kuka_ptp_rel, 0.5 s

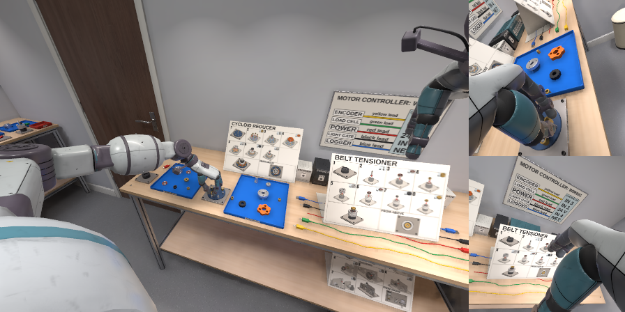R joints 98 22 -50 106 51 -115 60, 693 0 483, 0 0 -100, 100 0 0, 119, tips 21 -13 152, 30 130 154, 6 130 155. L joints 24 82 -23 91 115 -47 -59, 578 581 56, 3 -2 -100, -70 72 -3, 2, tips 21 -47 153, 34 -70 155, 9 -68 154. Torso joints 519. Camera 154 59 665, 64 56 -53, 66 -75 0

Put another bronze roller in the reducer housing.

L: PTP_REL {A1 -0.17, A2 -0.28, A3 0.02, A4 -0.59, A5 0.45, A6 -0.41, A7 -0.55}
L: GRIP(0.4)
